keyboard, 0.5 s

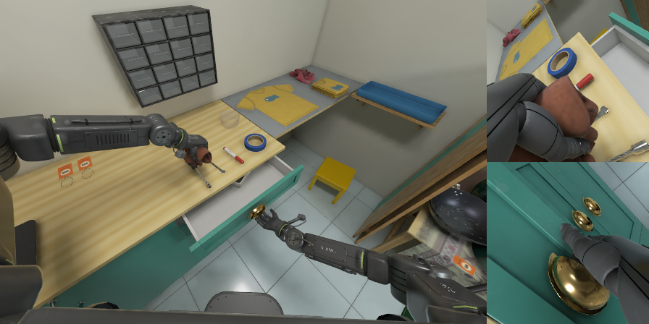R 79 686 342, -61 -19 77, -12 98 15, 0, tips 54 80 67, 19 67 88, 4 73 95, -11 66 89, -28 69 92. L -154 471 435, 0 100 0, -71 0 -71, 14, tips 14 -18 105, 18 -45 106, 3 -44 105, -11 -40 102, -24 -40 92. Base. Head 2 49. Camera 1498, 0 75 66, 100 0 0

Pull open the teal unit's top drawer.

R> d17 r3 s21 little 0 -5 1 L> x14
